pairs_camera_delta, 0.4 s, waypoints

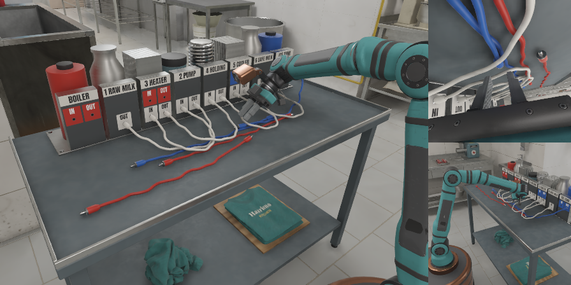R 113 -103 1187, -65 75 10, 42 47 -78, 28. Camera 568, 2 -86 -51

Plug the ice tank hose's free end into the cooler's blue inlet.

position x=-9 y=+20 z=+19 rotation rx=+0.0 ry=-0.5 rz=+0.1
